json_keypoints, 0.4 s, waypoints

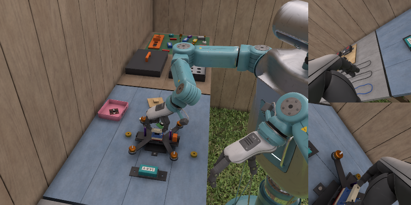R 524 -187 101, -7 -19 -98, 90 -43 2, 24, tips 15 19 124, 15 72 125, 6 44 64. L 425 187 227, 0 0 -100, -100 0 0, 96, tips 15 12 123, 21 -106 124, 4 -106 125. Base. Camera 737 564 744, -22 -80 -55, -97 25 1
{"right": {"points": [532.8, -164.2, 217.9, 504.6, -178.0, 100.1, 544.2, -197.0, 101.0], "thumb": [15.0, 19.1, 124.4], "index": [14.6, 71.7, 125.4], "middle": [6.1, 44.3, 64.3]}, "left": {"points": [424.8, 186.9, 347.0, 366.8, 186.8, 227.0, 482.8, 186.9, 226.9], "thumb": [15.2, 12.0, 123.1], "index": [21.2, -105.7, 124.2], "middle": [4.1, -106.2, 125.3]}, "base": [0.0, 0.0, 0.000]}

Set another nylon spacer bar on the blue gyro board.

{"right": {"points": [532.5, -163.8, 214.8, 510.4, -181.2, 97.3, 536.1, -193.6, 97.8], "thumb": [15.2, 26.2, 123.4], "index": [16.1, 64.4, 124.4], "middle": [6.1, 44.3, 64.2]}, "left": {"points": [424.8, 186.9, 346.8, 366.8, 186.9, 226.8, 482.8, 187.0, 226.8]}}
